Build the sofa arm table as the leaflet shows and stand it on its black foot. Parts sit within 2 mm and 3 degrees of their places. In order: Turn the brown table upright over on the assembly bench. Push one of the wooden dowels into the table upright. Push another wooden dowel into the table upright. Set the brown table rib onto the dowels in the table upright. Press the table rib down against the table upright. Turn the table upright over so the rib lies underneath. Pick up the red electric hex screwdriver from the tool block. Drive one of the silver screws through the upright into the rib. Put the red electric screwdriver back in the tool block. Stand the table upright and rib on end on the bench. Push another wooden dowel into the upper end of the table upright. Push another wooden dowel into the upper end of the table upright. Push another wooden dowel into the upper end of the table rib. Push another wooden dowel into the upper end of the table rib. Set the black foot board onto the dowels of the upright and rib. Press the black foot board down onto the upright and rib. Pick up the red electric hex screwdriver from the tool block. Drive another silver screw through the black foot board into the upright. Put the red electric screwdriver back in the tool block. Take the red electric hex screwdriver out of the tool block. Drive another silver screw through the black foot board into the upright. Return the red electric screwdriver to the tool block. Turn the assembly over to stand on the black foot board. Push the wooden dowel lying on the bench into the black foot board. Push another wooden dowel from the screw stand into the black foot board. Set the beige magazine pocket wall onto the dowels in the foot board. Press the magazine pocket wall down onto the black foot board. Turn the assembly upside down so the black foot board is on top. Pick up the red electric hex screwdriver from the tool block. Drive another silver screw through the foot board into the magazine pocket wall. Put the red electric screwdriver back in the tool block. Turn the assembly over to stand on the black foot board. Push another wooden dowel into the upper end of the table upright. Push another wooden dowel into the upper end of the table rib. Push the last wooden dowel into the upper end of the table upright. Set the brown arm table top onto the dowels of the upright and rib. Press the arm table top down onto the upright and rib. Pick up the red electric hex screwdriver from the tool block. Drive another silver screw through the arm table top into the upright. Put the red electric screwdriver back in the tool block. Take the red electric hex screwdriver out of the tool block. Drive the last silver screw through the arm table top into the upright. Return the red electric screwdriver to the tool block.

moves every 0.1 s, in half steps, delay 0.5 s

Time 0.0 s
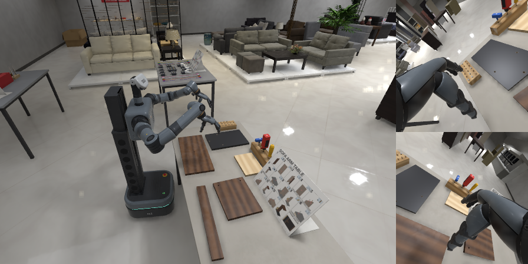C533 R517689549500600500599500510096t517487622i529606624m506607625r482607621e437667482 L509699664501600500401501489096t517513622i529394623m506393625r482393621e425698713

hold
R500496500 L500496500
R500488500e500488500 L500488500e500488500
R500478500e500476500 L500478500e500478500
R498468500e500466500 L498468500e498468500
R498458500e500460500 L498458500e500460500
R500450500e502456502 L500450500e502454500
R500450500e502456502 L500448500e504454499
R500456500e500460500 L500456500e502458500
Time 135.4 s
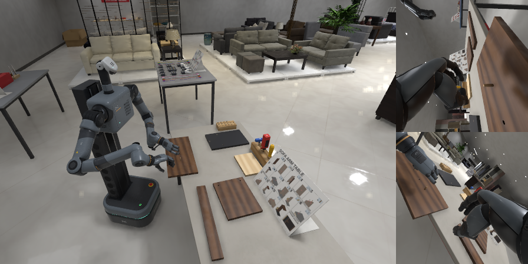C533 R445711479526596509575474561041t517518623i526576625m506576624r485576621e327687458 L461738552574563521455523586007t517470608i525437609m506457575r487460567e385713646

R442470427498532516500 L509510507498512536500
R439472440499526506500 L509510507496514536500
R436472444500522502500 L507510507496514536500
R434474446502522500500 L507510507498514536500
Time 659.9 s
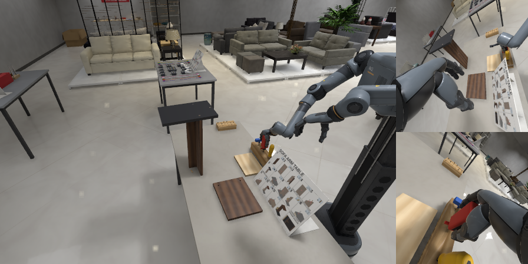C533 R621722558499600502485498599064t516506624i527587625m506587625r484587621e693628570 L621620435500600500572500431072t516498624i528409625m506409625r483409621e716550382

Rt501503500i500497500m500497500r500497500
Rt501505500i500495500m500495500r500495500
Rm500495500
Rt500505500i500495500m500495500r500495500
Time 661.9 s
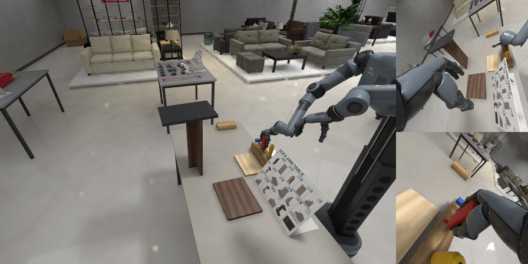C533 R622723559500600501473500596036t517518623i526570625m506571624r486566621e695628575 L621620436500600500572500431072t516498624i528409625m506409625r483409621e716550382

hold
R500498500
R500492500
R500482500
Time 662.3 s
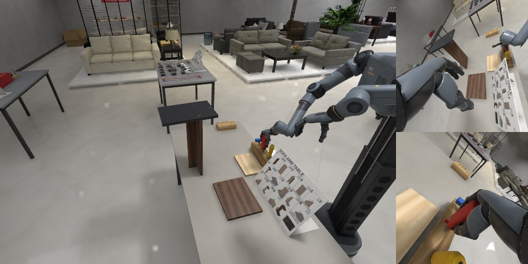C533 R622723559500600501473500596035t515520623i526571625m506572625r486565621e695628575 L621620435500600500572500431072t516498624i528409625m506409625r483409621e716550382

R498468501
R498456501e495482532
R500448500
R500446500
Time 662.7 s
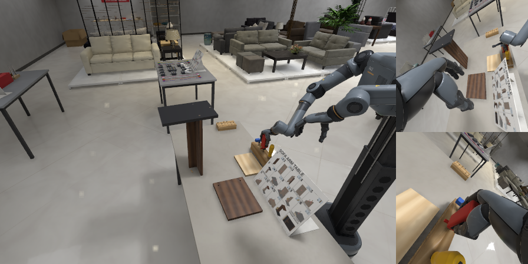C533 R622723559500600501472500596035t515520623i526571625m506572625r486564621e695628575 L621620435500600500572500431072t516498624i528409625m506409625r483409621e716550382

R500448500
R500448500500500500500
R500444500
R499442498t509548479i497469488e495478525
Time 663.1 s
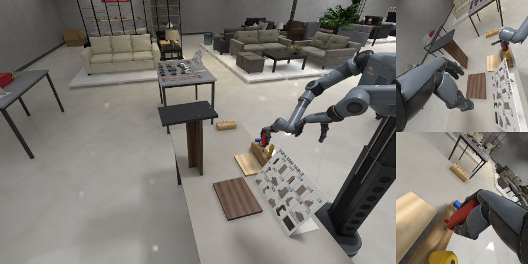C533 R622715559500600501473500596035t515520623i526571625m506572625r486564621e694626580 L621620436500600500572500431072t516498624i528409625m506409625r483409621e716550382

R502464499
R502486499
hold
hold
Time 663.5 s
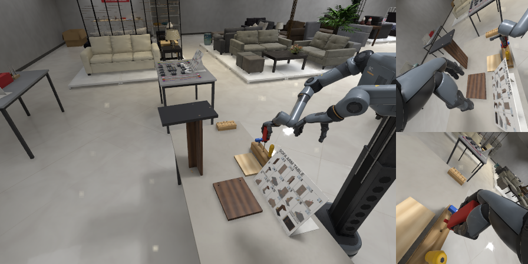C533 R621702559500600500472500596035t515520623i526571625m506572625r486564621e694622588 L621620436500600500572500431072t516498624i528409625m506409625r483409621e716550382

B501500500
R500498500 B507500506
B519500518
R496500500 L496502500 B532501534
R487504498 B543502550
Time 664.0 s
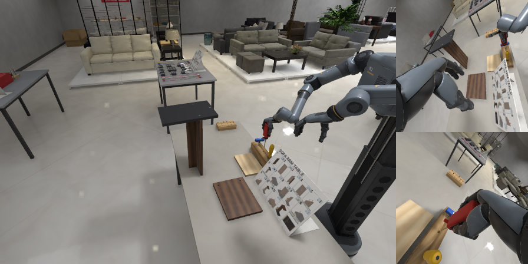C533 R622698559500600501472500596035t516520623i526571625m506572625r486563621e694620590 L621620436500600500572500431072t516498624i528409625m506409625r483409621e716550382

L486508494 B551503558
B556504561
Rt509548478m500480492r500501500 B558505562
R505496496 B556505558
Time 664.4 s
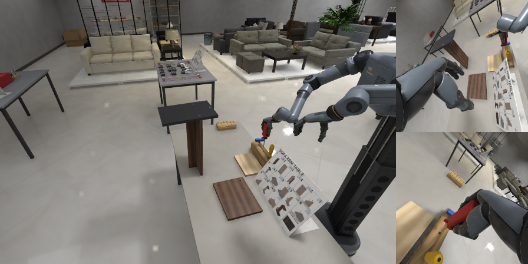C533 R619697558499600501472499596035t516520623i526571625m506572625r486563621e689620590 L619620435499600500573501431072t516498624i528409625m506409625r483409621e713550382

B550504550
B541503539
R505494505 B530503528
L507496505 B517502515
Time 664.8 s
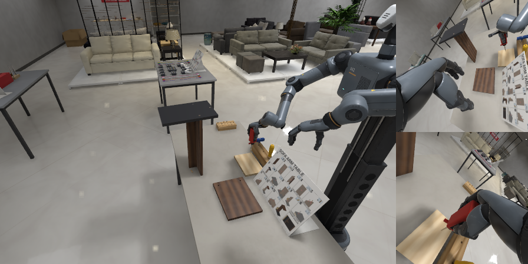C533 R589698540500600500458500591035t516520623i526571625m506572625r486563621e656620581 L607621418500600500582500443072t516498624i528409625m506409625r483409621e710550380

R509494507 L509494507
hold
hold
hold
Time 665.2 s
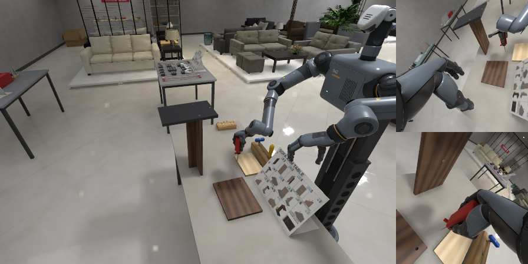C533 R561698513500600501444500583035t519520623i526571625m506571625r486564621e618620565 L599621396500600500590500457072t516498624i528409625m506409625r483409621e707550376

hold
Rt506548479r500499500
hold
hold
